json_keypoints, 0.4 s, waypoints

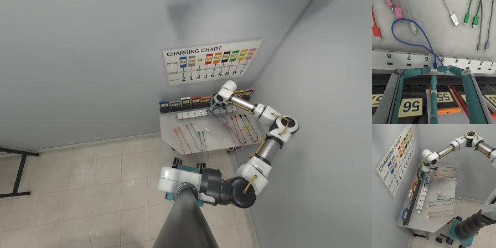R 596 -97 79, 0 19 -98, 5 98 19, 20, tips 0 -16 199, 14 8 200, -14 8 199. Base. Camera 37 4 1091, 35 8 -93, 20 -98 0
{"arm": {"points": [596.0, -119.7, 196.6, 595.4, -116.2, 75.1, 597.2, -77.5, 82.6], "thumb": [0.0, -16.1, 199.2], "index": [14.2, 8.5, 199.6], "middle": [-13.8, 7.9, 199.3]}, "base": [0.0, 0.0, 0.000]}

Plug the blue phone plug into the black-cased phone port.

{"arm": {"points": [591.2, -115.6, 176.9, 590.5, -112.2, 55.3, 592.2, -73.2, 62.9], "thumb": [0.0, -15.6, 198.9], "index": [13.5, 8.2, 199.3], "middle": [-13.2, 7.8, 199.0]}, "base": [0.2, -0.5, -0.001]}
